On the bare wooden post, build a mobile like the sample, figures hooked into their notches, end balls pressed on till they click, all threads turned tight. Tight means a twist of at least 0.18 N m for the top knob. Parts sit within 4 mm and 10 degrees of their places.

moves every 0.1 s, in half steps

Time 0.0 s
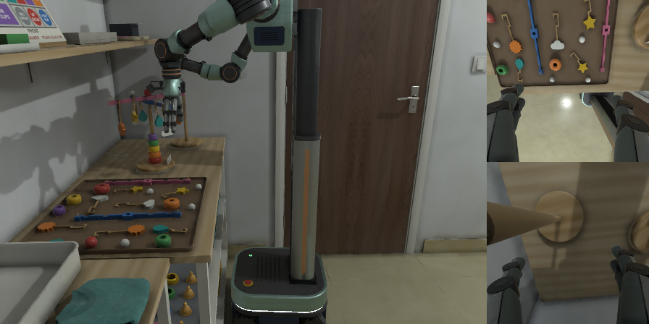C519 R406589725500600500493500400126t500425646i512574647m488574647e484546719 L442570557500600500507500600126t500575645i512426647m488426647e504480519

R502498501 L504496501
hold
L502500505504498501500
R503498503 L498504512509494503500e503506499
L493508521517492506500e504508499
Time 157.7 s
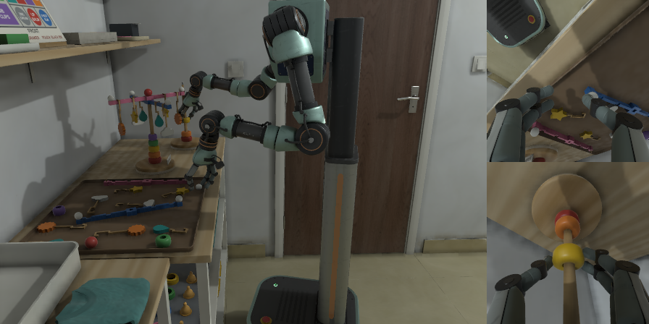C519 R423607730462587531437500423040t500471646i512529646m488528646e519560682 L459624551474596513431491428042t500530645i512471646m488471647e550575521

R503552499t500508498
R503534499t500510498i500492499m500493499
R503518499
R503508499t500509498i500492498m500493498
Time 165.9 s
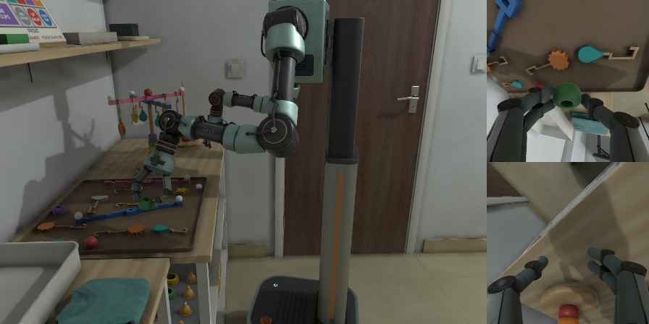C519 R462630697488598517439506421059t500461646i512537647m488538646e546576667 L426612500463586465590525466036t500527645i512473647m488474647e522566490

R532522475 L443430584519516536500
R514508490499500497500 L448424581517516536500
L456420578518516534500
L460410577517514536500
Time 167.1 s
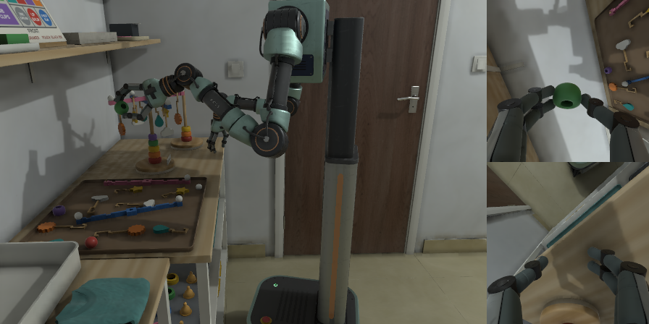C519 R466633694492598515439507421059t500461646i512537647m488538646e548576665 L405551546407536511531590468036t500527645i512473647m488474647e517573507

L510400537514510532500
R503498499 L512422527510508525500
L510452514505504515500
L506476506504502508500
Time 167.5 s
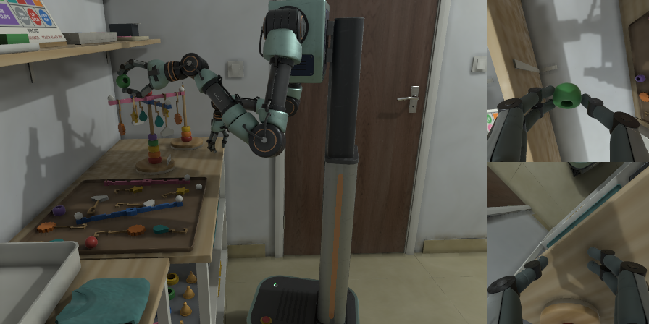C519 R466633694492598515439507421059t500461646i512537647m488538646e548576665 L406534552403518518513596474036t500527645i512473647m488474647e516574511

hold
hold
hold
B500500497
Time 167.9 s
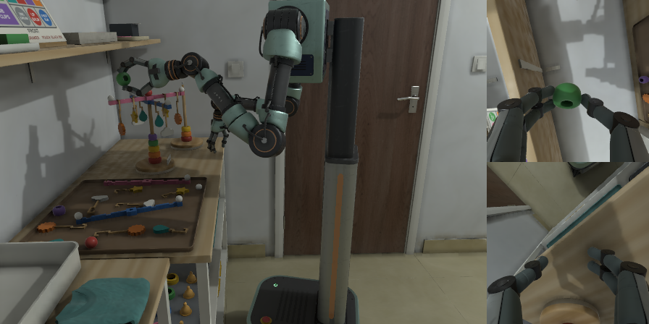C519 R466633694492598515439507421059t500461646i512537647m488538646e548576665 L406533552403516519511596475036t500527645i512473647m488474647e516574511

B501498490
B503496478
B504494466
R501502504498500499500 B505492456
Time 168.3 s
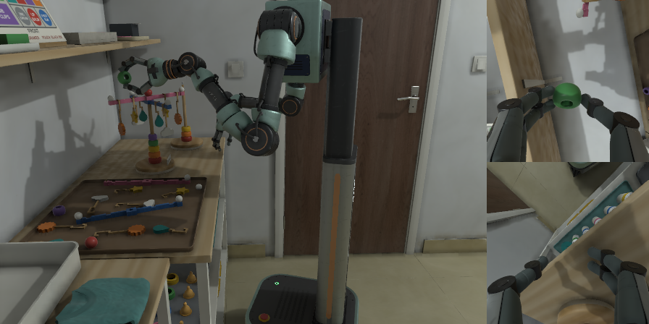C519 R474633703493598516433507426059t500461646i512537647m488538646e552576667 L403533566405516526509596474036t500527645i512473647m488474647e511574515

R501500503 B506489447
B508488439
B508487431
B508486425
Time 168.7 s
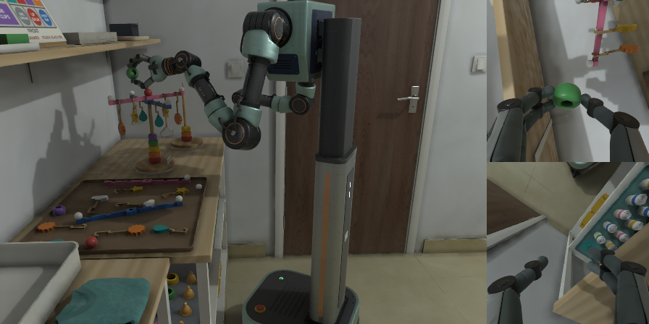C519 R496633723496599516420507440059t500461646i512537647m488538646e565576673 L401533602412516544504596473036t500527645i512473647m488474647e497574531

B508485423
B509485421
B509485420
B509486424
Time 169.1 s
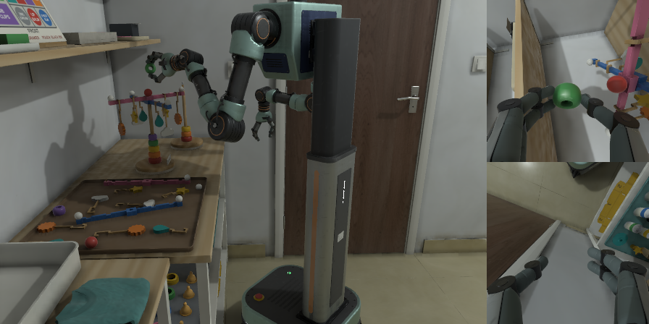C519 R528633742500599517408507460059t500461646i512537647m488538646e583576677 L407533647424516563498596472036t500527645i512473647m488474647e485574554

B508486428
B508487433
B507488438
B506491448
